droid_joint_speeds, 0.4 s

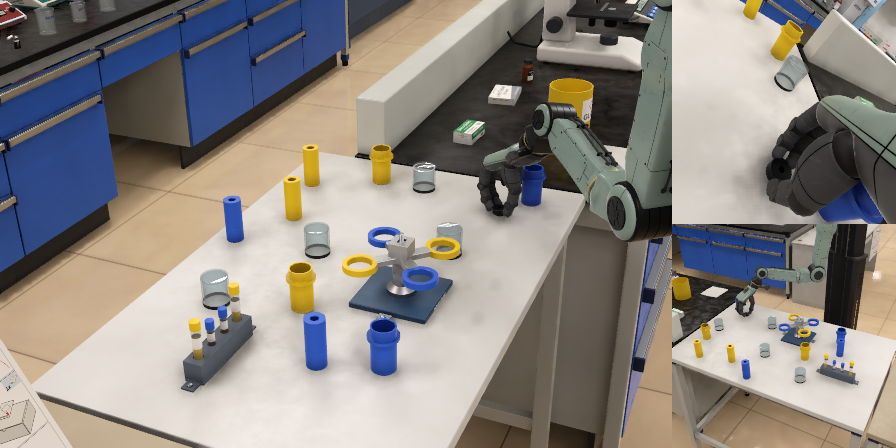R joints 28 2 100 12 -66 -20, 549 -186 851, 0 0 -100, 99 -17 0, 24, tips 20 35 148, 31 77 149, 8 77 149, -13 49 76. Torso joints 741. Base. Camera -586 1250 1755, 68 -58 -46, -66 -75 -3

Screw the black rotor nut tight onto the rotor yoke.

[-0.04, -0.02, 0.24, -0.03, -0.22, 0.06, 0.93, 0.001, 0.004, 0.001, 0.000, -0.007, -0.001, 0.000, -0.005, -0.001, 0.000, 0.003, -0.009, 0.000, 0.000, 0.000, 0.000]
